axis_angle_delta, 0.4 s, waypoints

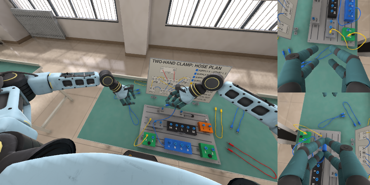R 423 -115 303, -6 54 -84, 100 10 0, 0, tips 19 -3 132, 19 8 134, -19 7 132, -19 -7 132. L 425 118 252, 4 -50 -87, -100 -9 0, 22, tips 19 19 132, 19 -20 131, -19 -19 131, -19 19 131. Base. Camera 128 14 766, 58 11 -81, 18 -98 0

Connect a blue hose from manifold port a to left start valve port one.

right position: -0.1 0.0 0.1; rotation: 0.36 -0.93 -0.05 0.1; thumb: 0.0 0.8 -0.4; index: 0.0 -1.5 -0.7; middle: 0.0 -1.1 -0.5; ring: 0.0 1.1 -0.5
left position: -0.1 0.0 0.1; rotation: 0.66 -0.75 0.03 0.1; gripper: 2.2; thumb: 0.0 0.1 -0.1; index: 0.0 0.0 0.0; middle: 0.0 -0.1 0.0; ring: 0.0 0.0 0.0
base: 0.0 0.0 0.0
